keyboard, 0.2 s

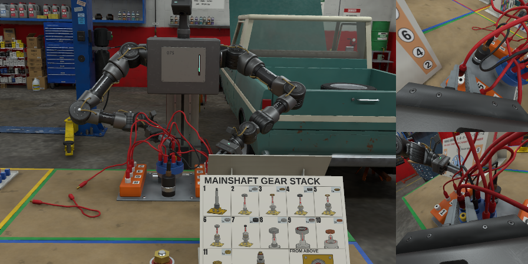R -108 522 1723, 68 33 -65, -69 0 -72, 15. L 68 556 1553, -72 53 -45, -52 0 85, 15. Base. Camera 697, 1 26 96, 100 -2 0

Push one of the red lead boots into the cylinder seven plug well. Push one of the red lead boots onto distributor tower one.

R> d3 f8 w3 k1 l1 x15 L> a1 f6 w4 x15
